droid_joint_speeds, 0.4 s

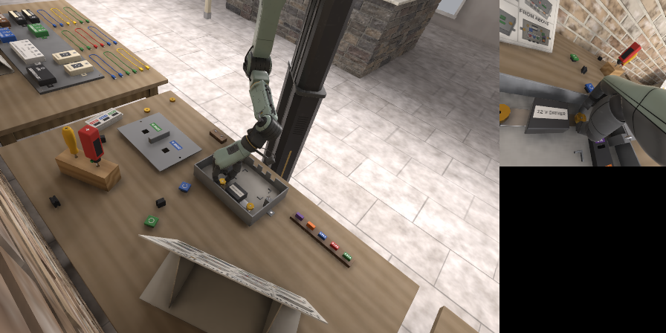R joints -95 -9 98 -41 -82 82, 185 373 34, 7 2 -100, 96 27 8, 8, tips 14 37 148, 21 74 150, 8 54 76, -13 51 67. Torso joints 831. Base. Camera 245 1071 835, -14 -69 -71, -99 3 17

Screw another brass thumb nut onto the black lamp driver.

[-0.05, 0.24, -0.25, -0.01, -0.47, 0.55, 1.00, 0.007, 0.001, -0.002, -0.001, -0.002, -0.003, 0.000, 0.000, 0.000, 0.000, 0.000, 0.000, 0.000, 0.000, 0.000, 0.000]
